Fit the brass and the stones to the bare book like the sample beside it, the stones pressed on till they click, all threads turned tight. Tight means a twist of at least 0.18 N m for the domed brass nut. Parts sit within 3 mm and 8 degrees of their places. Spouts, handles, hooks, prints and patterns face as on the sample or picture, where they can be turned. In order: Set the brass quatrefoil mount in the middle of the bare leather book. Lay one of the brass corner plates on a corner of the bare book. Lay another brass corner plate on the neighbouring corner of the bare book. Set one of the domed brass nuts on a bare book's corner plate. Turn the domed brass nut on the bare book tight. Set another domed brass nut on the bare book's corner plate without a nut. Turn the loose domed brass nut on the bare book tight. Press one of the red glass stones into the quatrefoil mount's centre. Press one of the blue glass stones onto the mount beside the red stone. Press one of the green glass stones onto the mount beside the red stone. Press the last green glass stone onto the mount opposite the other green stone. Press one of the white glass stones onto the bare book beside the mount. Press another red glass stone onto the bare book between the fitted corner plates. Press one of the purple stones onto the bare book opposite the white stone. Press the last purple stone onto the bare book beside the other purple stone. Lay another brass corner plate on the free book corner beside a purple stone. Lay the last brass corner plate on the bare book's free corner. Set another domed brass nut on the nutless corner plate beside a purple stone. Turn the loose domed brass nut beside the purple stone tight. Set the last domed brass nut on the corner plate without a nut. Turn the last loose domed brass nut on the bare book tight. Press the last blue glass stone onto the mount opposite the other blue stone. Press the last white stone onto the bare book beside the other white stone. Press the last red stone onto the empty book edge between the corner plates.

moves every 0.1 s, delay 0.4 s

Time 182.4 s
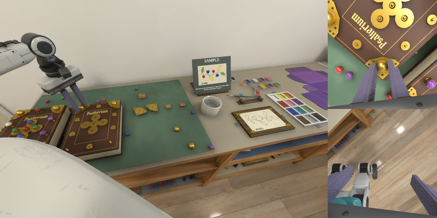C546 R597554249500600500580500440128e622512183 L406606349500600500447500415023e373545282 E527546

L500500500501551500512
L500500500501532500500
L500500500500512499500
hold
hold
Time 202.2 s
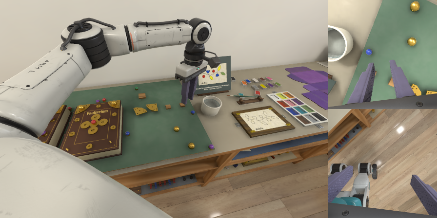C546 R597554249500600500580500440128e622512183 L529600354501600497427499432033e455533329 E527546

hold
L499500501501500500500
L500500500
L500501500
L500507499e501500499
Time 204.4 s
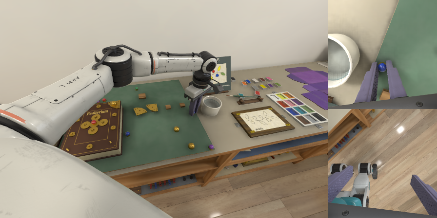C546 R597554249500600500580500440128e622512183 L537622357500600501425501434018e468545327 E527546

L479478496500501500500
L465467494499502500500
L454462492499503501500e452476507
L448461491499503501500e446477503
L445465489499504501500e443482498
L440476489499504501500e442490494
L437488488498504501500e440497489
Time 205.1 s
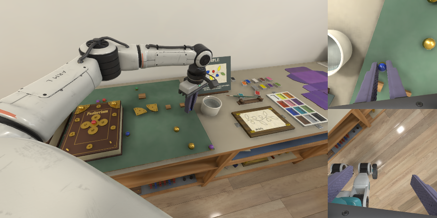C546 R597554249500600500580500440128e622512183 L528614355500600501424501435018e457540330 E527546

L435496488498504501500e438500483
L434500488499505501500
L434500488499505501500
L434500488499504501500
L434500488499504501500
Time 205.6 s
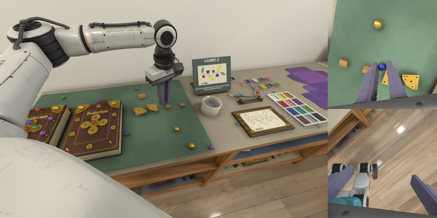C546 R597554249500600500580500440128e622512183 L493598348500600501419501441018e418532325 E527546

L433500488499505501500
L434500489499505500500
L436500489499504501500
L445503490500503501500
L457507492500503501500
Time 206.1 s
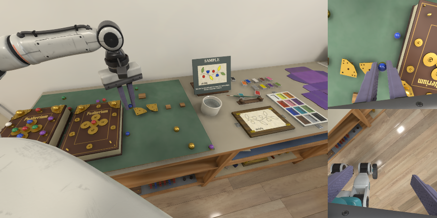C546 R597554249500600500580500440128e622512183 L457598342500600500414500448018e387537306 E527546

L475511496
L490513499
L498509500
hold
L500500500
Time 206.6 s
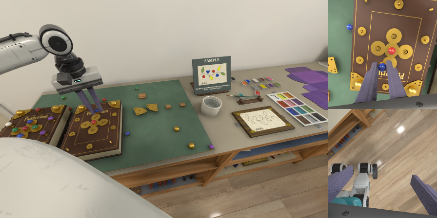C546 R597554249500600500580500440128e622512183 L428600336500600500411500454018e374542285 E527546

hold
hold
L500502501
L499505501
L499506501
L500505501
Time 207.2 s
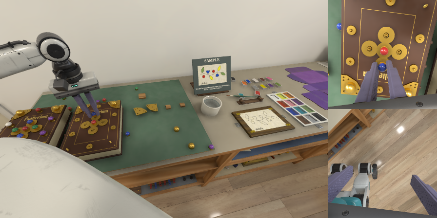C546 R597554249500600500580500440128e622512183 L427603336500600500411500454018e373542284 E527546

L501505500
L500505500
hold
hold
hold
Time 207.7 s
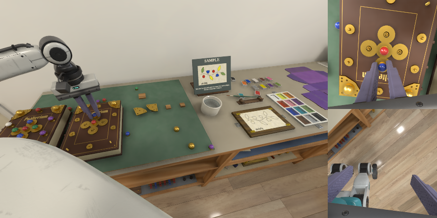C546 R597554249500600500580500440128e622512183 L427606337500600500411500454018e373542284 E527546

L500504500
L500508500
L500509500
hold
L500503500
L500498500
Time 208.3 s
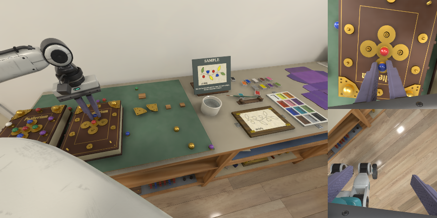C545 R597554249500600500580500440128e622512183 L427607337500600500411500454018e373542285 E527546

hold
L500497500
hold
hold
L500500500
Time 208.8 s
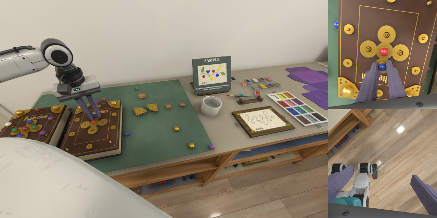C546 R597554249500600500580500440128e622512183 L427607336500600500411500454018e373542284 E527546

hold
hold
hold
L500500500500500500510
hold
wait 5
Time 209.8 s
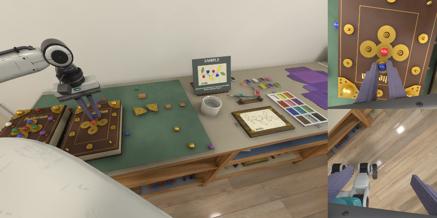C546 R597554249500600500580500440128e622512183 L427607337500600500411500454018e373542284 E527546

hold
L500490500
L501481501500499500500
L503478508499493500500
L507480516499485499505
L513488528498473499500
L517497538498463498500
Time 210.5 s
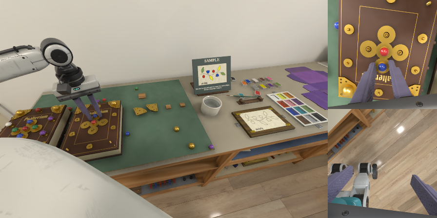C546 R597554249500600500580500440128e622512183 L427604337500600500411500454028e374542285 E527546

L519501544498459498500
L519500545499457497500
L520500546500456497500
L520500546500455497500e526494526
L521501547501455497500
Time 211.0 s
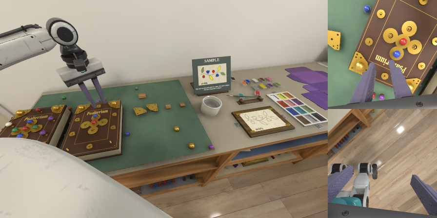C546 R597554249500600500580500440128e622512183 L433597351503600497442499419033e382540300 E527546

L520500547502456497500
L520501546502456497500
L520501547503456497500
L520503547503456498500e535495519
L519509545503457499500
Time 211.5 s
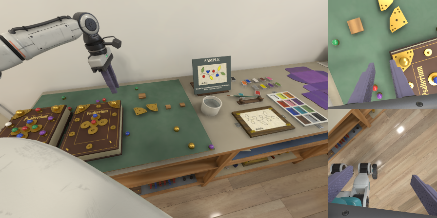C546 R597554249500600500580500440128e622512183 L443597374509600500514499401033e394537312 E527546

L516522539504463499500
L512536529503472499500
L506534518502484500500
L502524508502494500500
L500512502
